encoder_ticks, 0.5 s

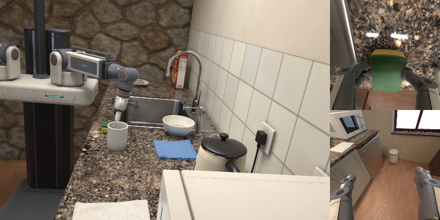R joints 14 96 4 44 -51 39, 653 -184 176, 79 36 -50, 40 -92 -3, 126, tips 0 -75 146, 12 74 147, -12 74 147. L joints 47 91 4 7 -98 134, 342 438 22, 1 -17 -99, 100 1 0, 44, tips 0 34 145, 12 -27 146, -12 -28 146. Torso joints 656. Camera 1507 500 511, -94 13 -32, 9 99 11
2208,3137,4,2547,1464,2495,126,0,-75,146,12,74,147,-12,74,147,2581,3083,4,2128,935,3574,44,0,34,145,12,-27,146,-12,-28,146,656

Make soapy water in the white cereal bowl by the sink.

2208,3137,4,2547,1465,2495,126,0,-75,146,12,74,147,-12,74,147,2621,3173,38,2126,840,3546,24,0,27,145,12,-21,146,-12,-20,146,656
